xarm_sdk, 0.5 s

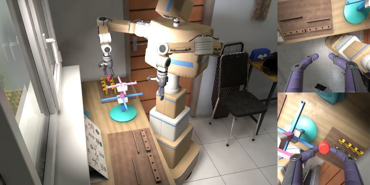R 282 -396 267, 0 1 -100, -14 -99 -1, 24, tips 0 -20 145, 0 21 146. L 356 119 349, 0 0 -100, -72 -69 0, 27, tips 0 22 146, 0 -22 147. Base. Camera 1355 735 1177, -65 -51 -57, -62 79 -1
right.set_servo_cartesian([282.4, -396.5, 266.7, -179.7, 0.1, -7.8])
right.set_gripper_position(162)
right.move_thumb(0.0, -19.6, 144.9)
right.move_index(0.0, 21.0, 145.8)
left.set_servo_cartesian([356.2, 118.9, 349.4, 180.0, -0.3, -46.0])
left.set_gripper_position(183)
left.move_thumb(0.0, 21.8, 146.0)
left.move_index(0.0, -22.0, 147.0)
base.move(0.0, 0.0, 0.0)

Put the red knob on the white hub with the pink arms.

right.set_servo_cartesian([310.5, -299.1, 320.5, -180.0, 0.0, 41.6])
right.set_gripper_position(62)
right.move_thumb(0.0, 11.3, 128.9)
right.move_index(0.0, -24.8, 117.9)
left.set_servo_cartesian([356.3, 119.0, 349.5, 180.0, -0.4, -46.0])
left.set_gripper_position(186)
left.move_thumb(0.0, 22.3, 145.7)
left.move_index(0.0, -21.9, 147.0)
